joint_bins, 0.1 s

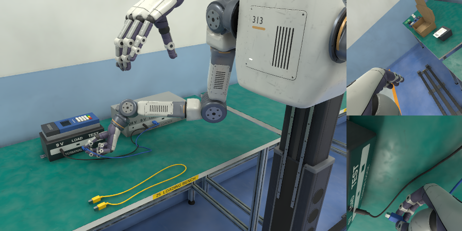R joints -8 10 40 90 42 -55 147, 453 -537 70, 97 -20 -16, -13 18 -98, 4, tips 15 37 124, 24 56 126, 6 55 125, -10 43 56, -22 42 51. L joints 116 14 -86 111 -99 95 -84, 449 -46 526, 0 0 -100, -100 0 0, 96, tips 15 12 123, 21 -106 124, 4 -106 125, -13 -107 122, -28 -104 102. Torso joints 859. Base. Camera 742 472 677, -51 -75 -43, -82 57 -1

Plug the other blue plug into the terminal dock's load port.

130 132 129 121 132 129 124 0 128 128 128 128 128 128 128 128 128 128 128 128 128 128 128 128 128 128 128 128 128 128 255 128 128 128 128 128 128 128 128 128 128 128 128 128 128 128 128 128 128 128
